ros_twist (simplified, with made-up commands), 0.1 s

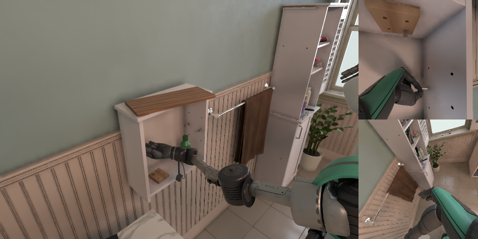R 245 -481 431, 74 36 -57, 12 -90 -41, 96, tips 15 -12 123, 21 106 124, 4 106 125, -13 107 122, -28 104 102. L 743 275 171, 39 74 56, -82 0 57, 0, tips 15 -44 123, 16 -56 126, 6 -44 65, -10 -42 58, -22 -41 52. Camera 47 685 704, 66 -60 -45, -68 -73 -2

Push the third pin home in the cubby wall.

right_twist: {linear: {x: -0.006, y: -0.003, z: 0.000}, angular: {x: 0.00, y: 0.00, z: -0.01}}
right_gripper: {position: 0.096}
right_thumb: {thumb_x: 0.000, thumb_y: 0.000, thumb_z: 0.000}
right_index: {index_x: 0.000, index_y: 0.000, index_z: 0.000}
right_middle: {middle_x: 0.000, middle_y: 0.000, middle_z: 0.000}
right_ring: {ring_x: 0.000, ring_y: 0.000, ring_z: 0.000}
right_little: {little_x: 0.000, little_y: 0.000, little_z: 0.000}
left_twist: {linear: {x: 0.004, y: -0.010, z: 0.000}, angular: {x: 0.00, y: 0.00, z: -0.01}}
left_gripper: {position: 0.000}
left_thumb: {thumb_x: 0.000, thumb_y: 0.000, thumb_z: 0.000}
left_index: {index_x: 0.000, index_y: 0.000, index_z: 0.000}
left_middle: {middle_x: 0.000, middle_y: 0.000, middle_z: 0.000}
left_ring: {ring_x: 0.000, ring_y: 0.000, ring_z: 0.000}
left_little: {little_x: 0.009, little_y: -0.001, little_z: 0.013}
